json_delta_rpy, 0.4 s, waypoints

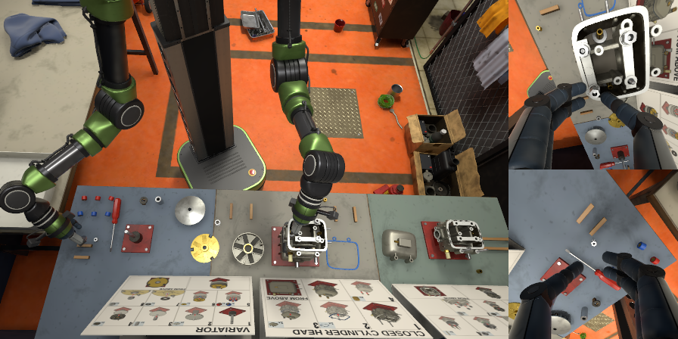R 324 -618 130, 0 0 -100, -94 -33 0, 25, tips 0 -22 145, 12 20 147, -12 20 147. L 631 -8 250, 0 1 -100, 65 -76 0, 19, tips 0 19 146, 12 -18 147, -12 -18 147. Base. Camera 740 -253 1080, -34 23 -91, 48 88 4

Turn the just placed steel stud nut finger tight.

{"right": {"position": {"x": -0.1, "y": 0.0, "z": 0.2}, "grip": 0.21, "thumb": {"thumb_x": 0.0, "thumb_y": -0.1, "thumb_z": 0.6}, "index": {"index_x": 0.0, "index_y": 0.3, "index_z": 0.1}, "middle": {"middle_x": 0.0, "middle_y": 0.3, "middle_z": 0.1}}, "left": {"position": {"x": 0.8, "y": -0.2, "z": 0.2}, "rotation": {"roll": 0.0, "pitch": 0.5, "yaw": 0.0}, "grip": 0.03, "thumb": {"thumb_x": 0.0, "thumb_y": -8.1, "thumb_z": 0.0}, "index": {"index_x": 0.0, "index_y": 8.2, "index_z": 0.1}, "middle": {"middle_x": 0.0, "middle_y": 8.2, "middle_z": 0.1}}}
